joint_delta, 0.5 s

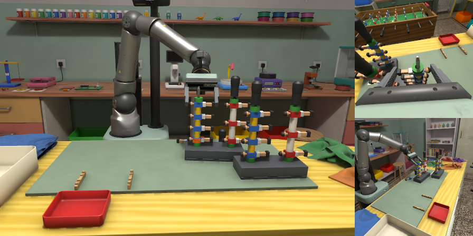R joints -32 9 22 111 -71 52 -77, 481 319 204, 81 -8 -58, -11 -99 0, 88. Torso joints 321. Base. Camera 1364 186 393, -96 6 -27, 6 100 1

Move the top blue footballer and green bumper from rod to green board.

R506483504471538512445490 B500500500
